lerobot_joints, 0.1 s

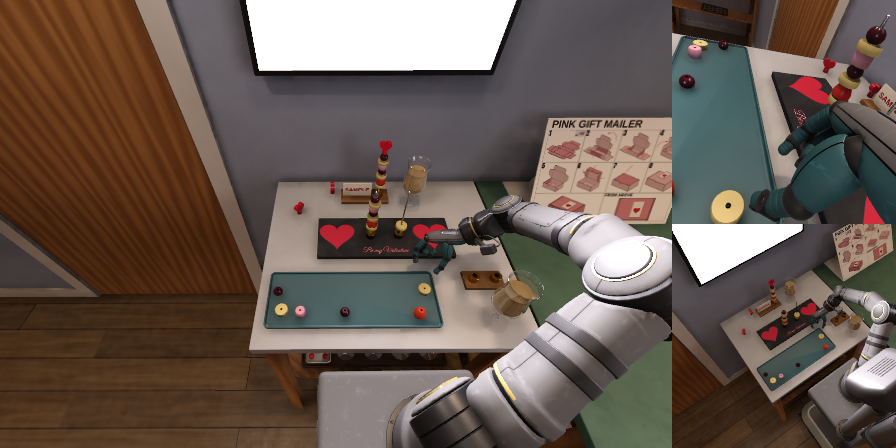R joints 64 48 45 98 11 63 -77, 416 -68 73, -37 27 -89, 58 81 0, 26, tips 12 13 105, 13 66 105, 6 37 62. Torso joints 547. Base. Head -1 50. Camera 17 157 695, 65 -1 -76, -1 -100 0
{"j1.pos": 64.3, "j2.pos": 48.2, "j3.pos": 44.9, "j4.pos": 97.8, "j5.pos": 10.9, "j6.pos": 62.7, "j7.pos": -77.0, "grip.pos": 32, "thumb_x.pos": 12.1, "thumb_y.pos": 13.0, "thumb_z.pos": 104.7, "index_x.pos": 12.6, "index_y.pos": 65.9, "index_z.pos": 105.0, "middle_x.pos": 5.7, "middle_y.pos": 36.6, "middle_z.pos": 62.1, "t1.pos": 546.8, "forward.pos": 0.0, "left.pos": 0.0, "turn_left.pos": 0.0, "pan.pos": -0.7, "tilt.pos": 49.6}

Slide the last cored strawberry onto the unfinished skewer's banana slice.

{"j1.pos": 65.8, "j2.pos": 45.6, "j3.pos": 46.6, "j4.pos": 103.1, "j5.pos": 7.4, "j6.pos": 66.3, "j7.pos": -83.6, "grip.pos": 32, "thumb_x.pos": 12.4, "thumb_y.pos": 13.6, "thumb_z.pos": 104.7, "index_x.pos": 12.6, "index_y.pos": 65.6, "index_z.pos": 105.0, "middle_x.pos": 5.7, "middle_y.pos": 36.6, "middle_z.pos": 62.2, "t1.pos": 546.8, "forward.pos": -0.1, "left.pos": -0.1, "turn_left.pos": 0.0, "pan.pos": -0.7, "tilt.pos": 49.6}
